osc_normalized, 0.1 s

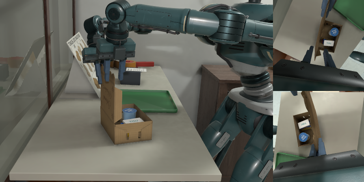R 595 -72 175, -4 42 -91, 100 3 -3, 3. L 590 62 225, -2 -22 -97, -100 -1 2, 35. Base. Camera 861 971 471, -34 -89 -29, -94 35 4

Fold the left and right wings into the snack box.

[0.000, 0.000, 0.000, 0.000, 0.000, 0.000, 1.00, 0.002, -0.077, 0.079, -0.188, 0.001, 0.010, 0.48, 0.000, 0.000, 0.000]
